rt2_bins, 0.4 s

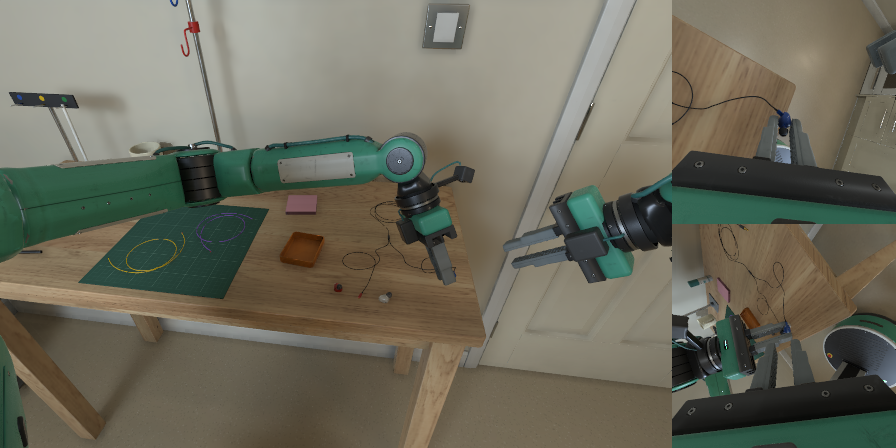R 728 -47 164, -25 68 -69, 5 -70 -71, 18. L 678 29 89, 7 -53 -84, -48 -76 44, 15. Camera 280 -197 513, 48 64 -60, 80 -60 0

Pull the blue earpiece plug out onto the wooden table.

0 125 148 114 134 130 129 214 128 130 141 103 117 110 255
